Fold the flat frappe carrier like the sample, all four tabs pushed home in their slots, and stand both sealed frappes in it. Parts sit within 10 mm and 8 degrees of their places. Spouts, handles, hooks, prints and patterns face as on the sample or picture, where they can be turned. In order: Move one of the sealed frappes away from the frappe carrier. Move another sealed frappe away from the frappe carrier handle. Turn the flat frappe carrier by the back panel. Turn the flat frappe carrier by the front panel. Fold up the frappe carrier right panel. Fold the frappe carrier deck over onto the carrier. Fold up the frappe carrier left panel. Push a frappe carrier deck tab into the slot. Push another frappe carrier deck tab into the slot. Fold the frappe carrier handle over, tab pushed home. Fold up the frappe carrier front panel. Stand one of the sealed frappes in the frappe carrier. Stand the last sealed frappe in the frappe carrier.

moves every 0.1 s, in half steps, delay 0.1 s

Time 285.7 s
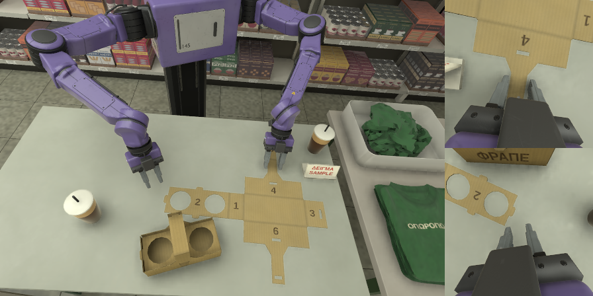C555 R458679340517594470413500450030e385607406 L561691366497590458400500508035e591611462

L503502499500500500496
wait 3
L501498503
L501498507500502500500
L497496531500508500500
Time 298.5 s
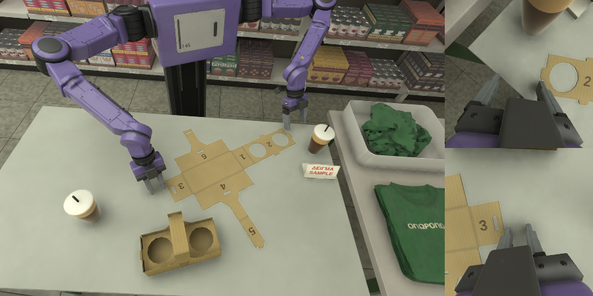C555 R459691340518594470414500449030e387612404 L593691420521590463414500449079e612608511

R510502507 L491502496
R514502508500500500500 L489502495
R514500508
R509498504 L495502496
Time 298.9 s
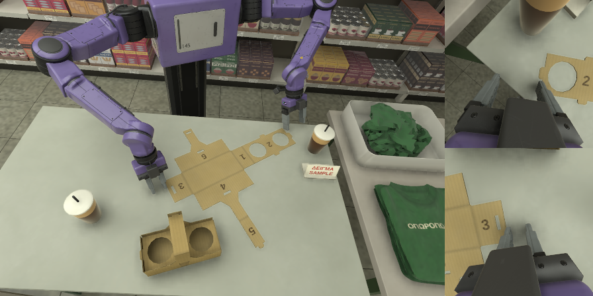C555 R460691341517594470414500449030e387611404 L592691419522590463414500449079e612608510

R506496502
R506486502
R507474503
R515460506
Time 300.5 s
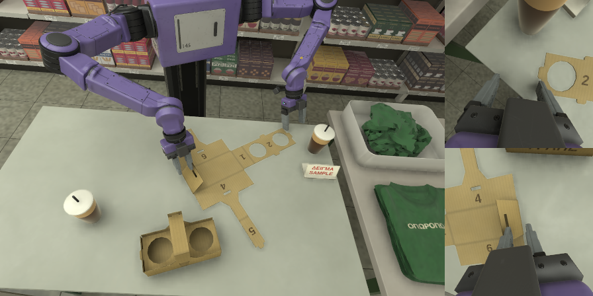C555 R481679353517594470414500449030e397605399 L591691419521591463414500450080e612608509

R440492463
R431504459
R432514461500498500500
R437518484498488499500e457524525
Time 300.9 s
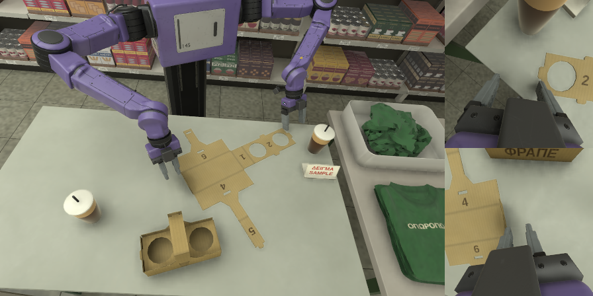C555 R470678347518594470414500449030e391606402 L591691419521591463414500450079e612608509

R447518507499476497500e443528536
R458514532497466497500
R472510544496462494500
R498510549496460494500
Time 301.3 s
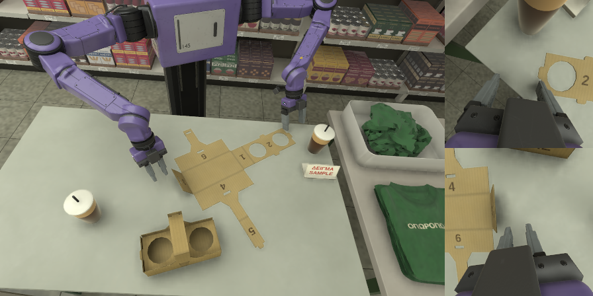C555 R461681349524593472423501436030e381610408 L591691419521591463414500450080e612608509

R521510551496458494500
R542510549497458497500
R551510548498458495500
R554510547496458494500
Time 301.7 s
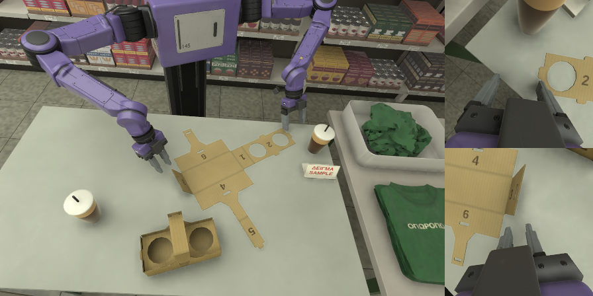C555 R465683358534591478443501418030e376612413 L591691419521591463414500450080e612608509

R554510547496458494500
R553512545496458494500
R551516538496458494500
R540524524498464495500
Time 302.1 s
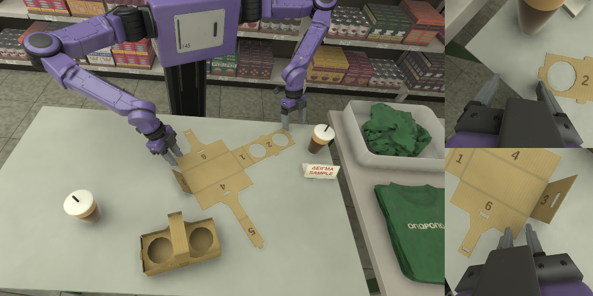C555 R475685367543589486468501405030e379612410 L591691419521591463414500450080e612608509

R528530510499474497500
R516528503499486497500
R507522499
Re501512498
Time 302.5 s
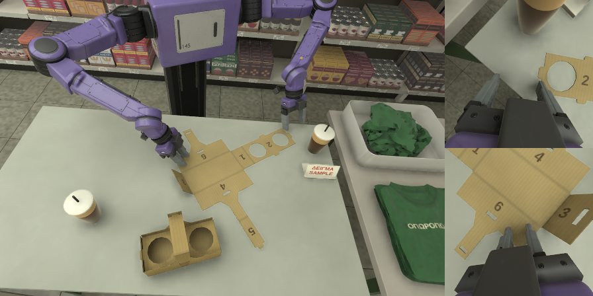C555 R480690369546588492483500401030e383613407 L591691419521591463414500450080e612608509

hold
hold
hold
L497502497
L495500496
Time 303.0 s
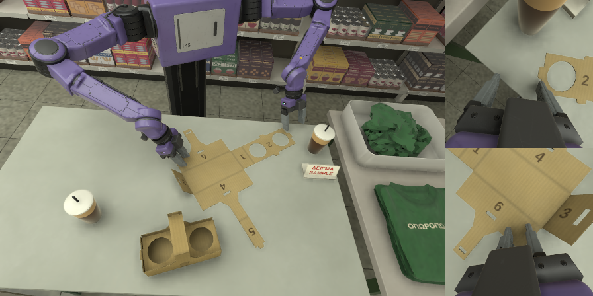C555 R480690369547588492484500401030e382615407 L591691419521590463414500450080e612608509

hold
L495498496
L495490496
L495480496
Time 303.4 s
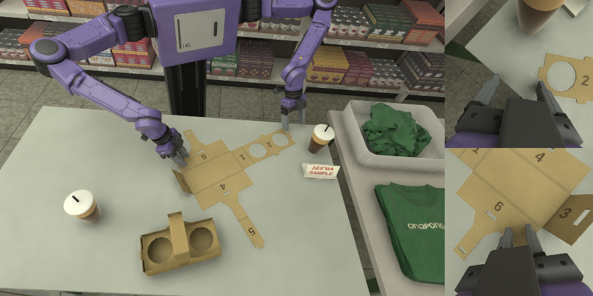C555 R480690369547588492483500401030e382615407 L591691419522590463414500449079e612608508

L495466496
L493454495
L490440493e499490513
L484430491
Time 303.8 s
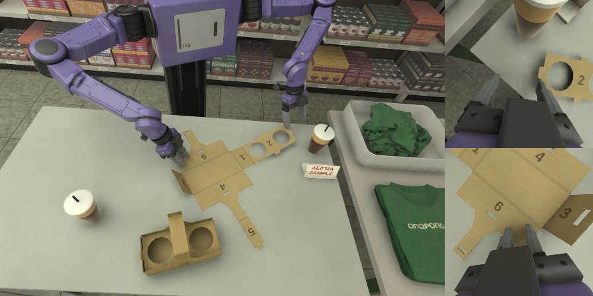C555 R480690369546588492483499401030e382615407 L591684418522590464414500449079e612606509

L478422486
L470416483
L462412477
L455412474
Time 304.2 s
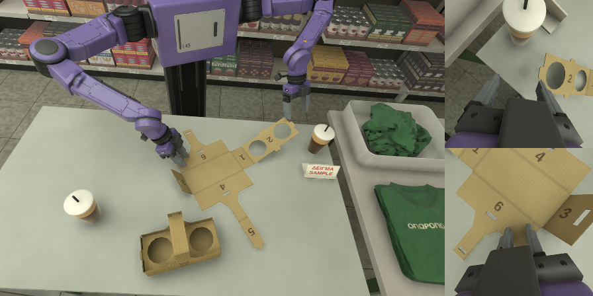C555 R480690369546588492483499401030e382615407 L587669416522590463414500449079e611602510

L447414466e482452457
L438420462e477450448
L429428458e470446439
L422436453e462444433
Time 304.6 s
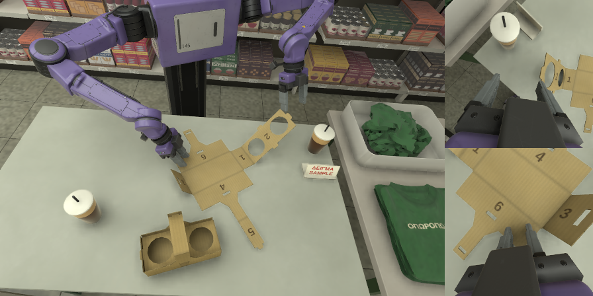C555 R480690369546588492483499401030e382615407 L577653410522590463414500449079e608593503

L413446449e454446425
L408460445e447452420
L406472441e440458417
L405486443e436468417
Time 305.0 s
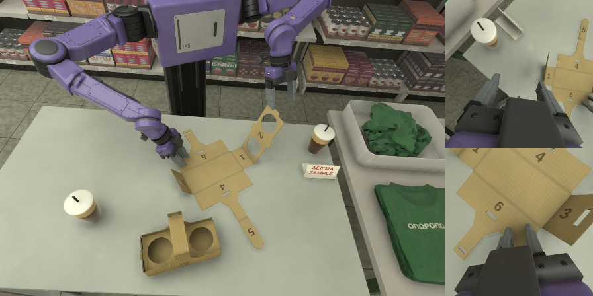C555 R480690369547588492483500401030e382615407 L561644401522591464414500449080e600583490

L407502444e435480419
L410512446e438490423
L429518458
L450514469
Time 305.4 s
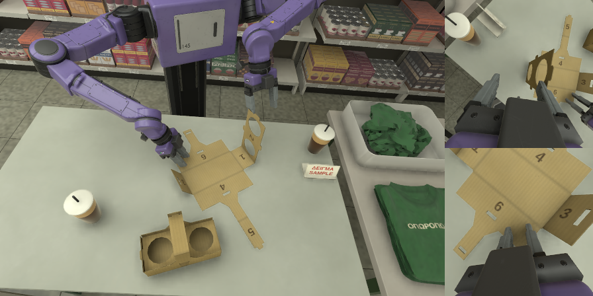C555 R480690369547588492483500401030e382615407 L544644391522591464414501449080e587578474

L476510485
hold
hold
L501500498
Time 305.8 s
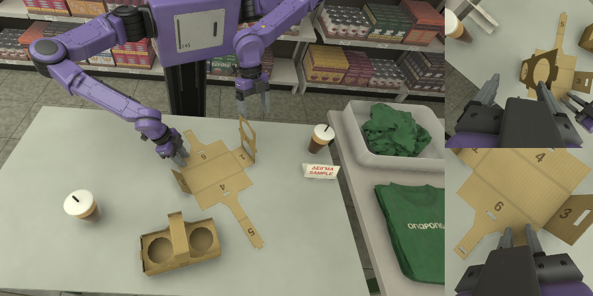C555 R480690369547588492483500401030e382615407 L539646388522591463414500449080e582578469

hold
L499510497
L497526497
L494554493e496524479
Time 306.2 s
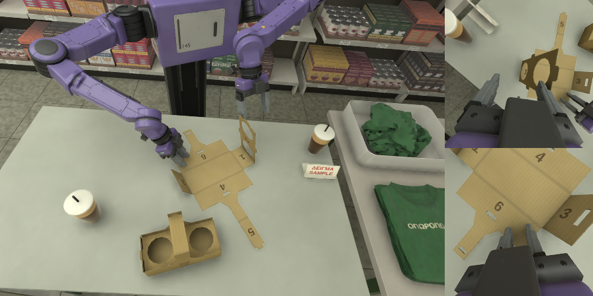C555 R480690369547588492483500401030e382615407 L539647388521591463414500449080e582578468

L487584490e493538466
L483610488e488548458
L481620488e482552455
L487616490e484552461
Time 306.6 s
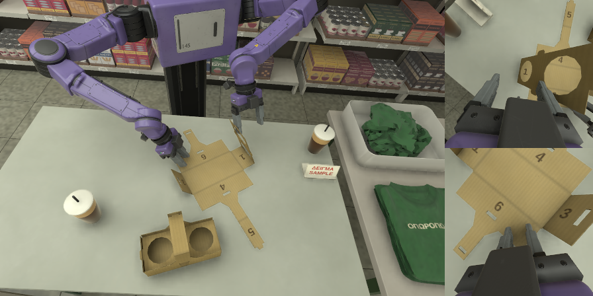C555 R480690369547588492483500401030e382615407 L536663386522591464414500449080e581584463

L497606497e491550470
L520580509e512536492
L547546527e537518520
L563528536
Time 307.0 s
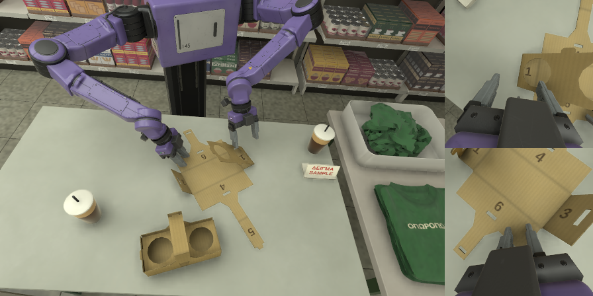C555 R480690369547588492483500401030e382615407 L537681386522591463414500449080e579593457

L559534535
L541542522
L521544511
L509532504
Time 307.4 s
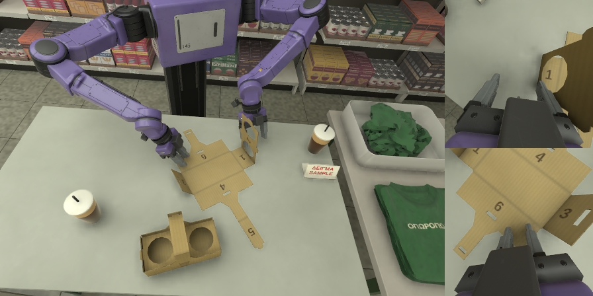C555 R480690369547588492483500401030e382615407 L547687392521590463414500450080e587595463

L502520501
L497510497
L493504495e500508496
L492502494
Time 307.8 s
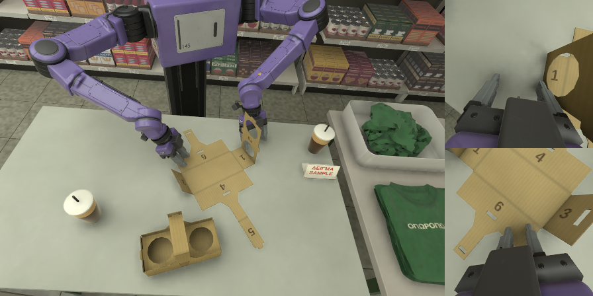C555 R480690369547588492483500401030e382615407 L547691392522590463414500449080e587597462

L493502495
L494500493
L495496496
L493486495
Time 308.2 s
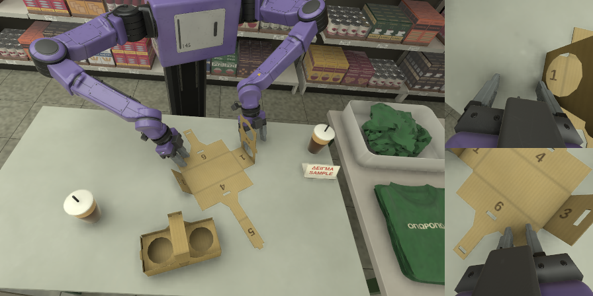C555 R480690369547588492483499401030e382615407 L547691392522590463414500449079e587598461

L492474494
L482462490
L473458486
L461460479
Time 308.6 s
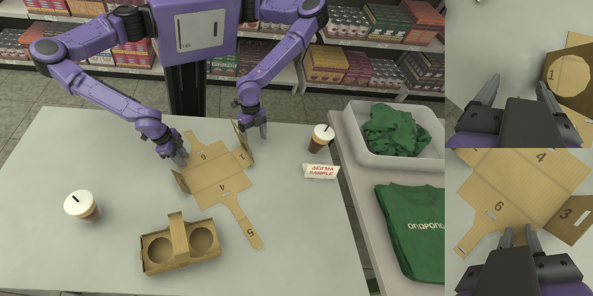C555 R480690369546588492483499401030e382615407 L545686391522590463414501449079e586595462

R502508501 L452468475e471492481
L446482470e465500474
L445498467e460510467
L452508470
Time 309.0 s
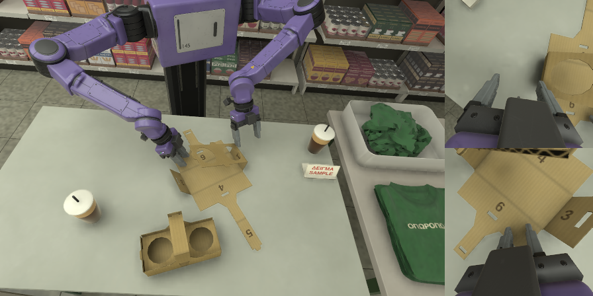C555 R480690369547588492483500401030e382615407 L537680386522590463414500449080e581593459

L466512479
L489508491498502504500
L515500506496502509500
L536488518491500516500
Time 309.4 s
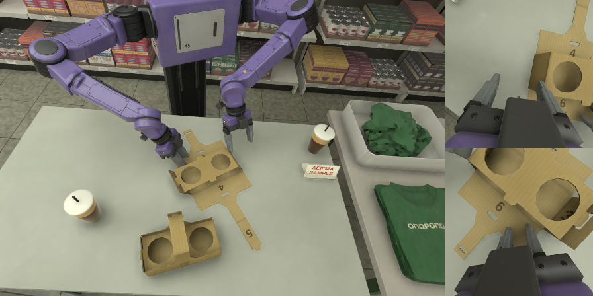C555 R480690369547588492483500401030e382615407 L531681383520591463413499450080e575595454

L549478528487500525500e586500568
L542468523482500531500e592508579
L523464512480500537500e580514576
L501462498480500537500e559518561
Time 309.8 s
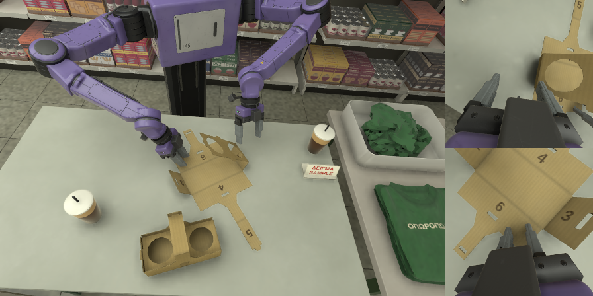C555 R480690369547588492483500401030e382615407 L539677388505589454415480451080e589595465

L485460489480500537500
L477458483480500537500
L475458478480500537500
L471458472480500537500
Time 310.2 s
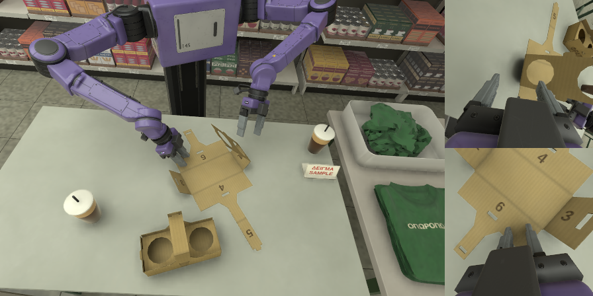C555 R480690369547588492483500401030e382615407 L536669386485580443424454455080e598598475

L466456468478500536500
L461456464478500536500
L461456464480500537500
L466462468484500532500
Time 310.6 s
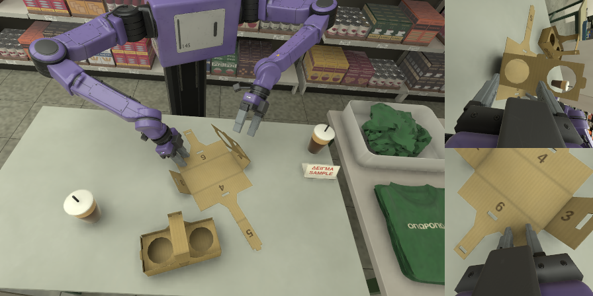C555 R480690369547588492483500401030e382615407 L530660380467566432437431463080e601602478

L475470476487500525500
L485482485491500516500
L492494492
L498498495
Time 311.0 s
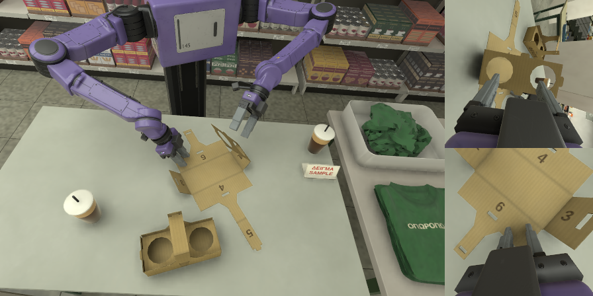C555 R480690369547588492483500401030e382615407 L526655376459555428448420469080e602606478

hold
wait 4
L499502497
hold
hold
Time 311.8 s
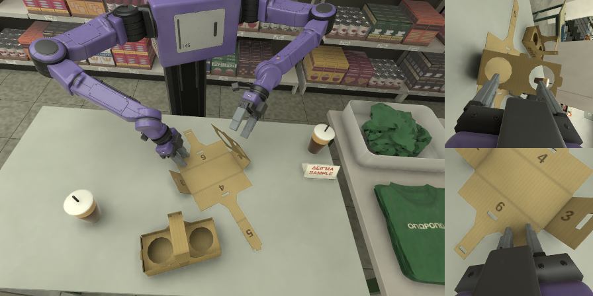C555 R480690369547588492483500401030e382615407 L525655376458555427449420469080e602606477

L501502498
hold
L500502496
L495508487499502502500
L487514475
L477524462498502504500
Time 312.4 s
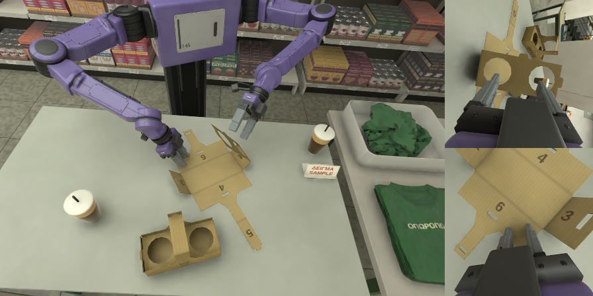C555 R480690369547588492483500401030e382615407 L525656374458554427449420470080e601607476

L471528452498502504500
L473528456
L480522465
L489514480
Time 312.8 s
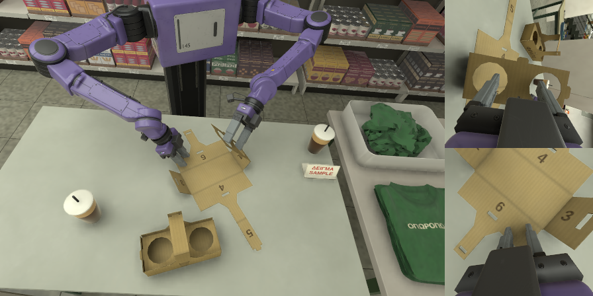C555 R480690369547588492483500401030e382615407 L520661366456553428450419471080e597610469

hold
hold
hold
L501500498500500500466
hold
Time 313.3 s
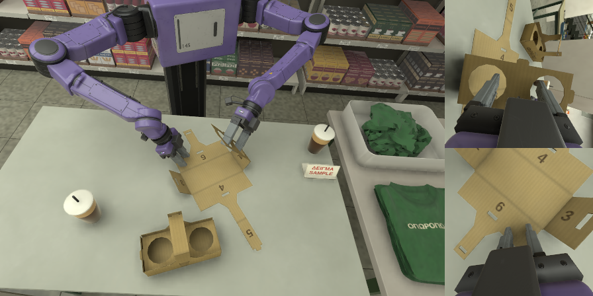C555 R480690369547588492483500401030e382615407 L519662365456553428450418471080e595611467

hold
hold
hold
L501502498
L499504497501500498490
